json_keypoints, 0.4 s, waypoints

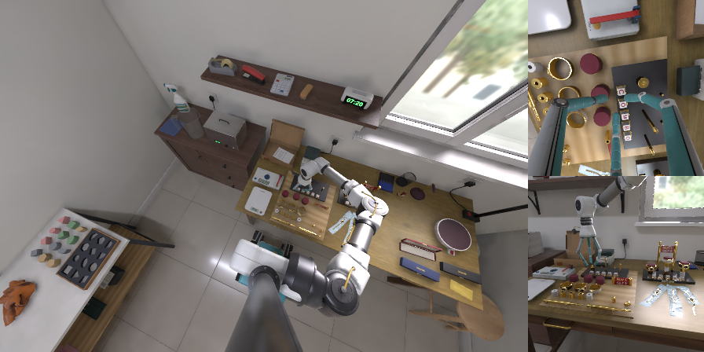R 542 -43 101, 2 -2 -100, 79 -62 2, 37, tips 0 -25 199, 21 12 199, -21 12 199. Base. Camera 34 18 1257, 39 17 -91, 38 -92 0
{"arm": {"points": [540.3, -41.6, 221.2, 520.0, -25.9, 100.6, 564.5, -60.9, 101.8], "thumb": [0.0, -24.7, 199.2], "index": [21.2, 12.5, 199.3], "middle": [-21.4, 12.5, 199.4]}, "base": [0.0, 0.0, 0.000]}

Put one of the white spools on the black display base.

{"arm": {"points": [374.0, -98.3, 191.0, 348.1, -88.2, 70.9, 400.5, -109.3, 71.2], "thumb": [0.0, -24.0, 199.3], "index": [21.8, 13.2, 199.5], "middle": [-22.1, 13.1, 199.5]}, "base": [-0.1, 0.1, 0.000]}
